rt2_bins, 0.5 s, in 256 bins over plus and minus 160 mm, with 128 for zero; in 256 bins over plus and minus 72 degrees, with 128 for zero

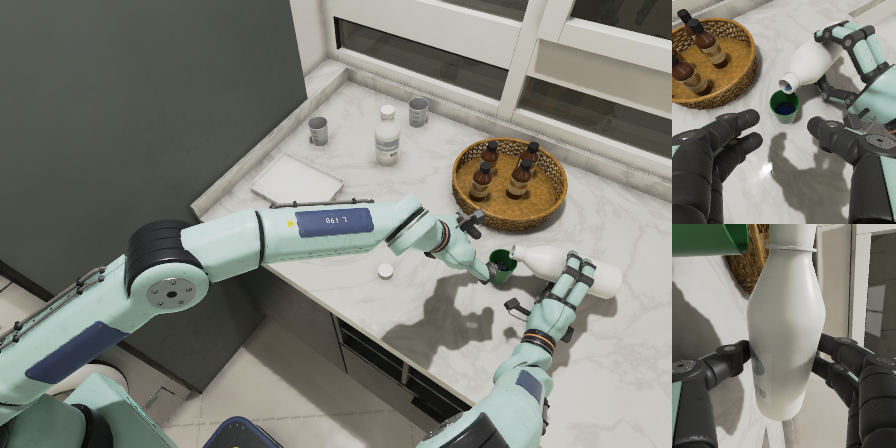R 930 -415 93, 100 5 -5, 6 -16 98, 66, tips 0 -47 176, 15 43 178, -15 42 178. L 825 -246 168, 55 -34 -76, -53 -85 0, 54, tips 0 39 177, 15 -38 178, -15 -38 178. Camera 336 -329 934, 41 40 -82, 60 -80 -10

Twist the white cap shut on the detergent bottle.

0 128 128 128 128 128 128 168 128 128 128 128 128 128 128 128 128 128 128 128 128 128 128 164 128 128 128 128 128 128 128 128 128
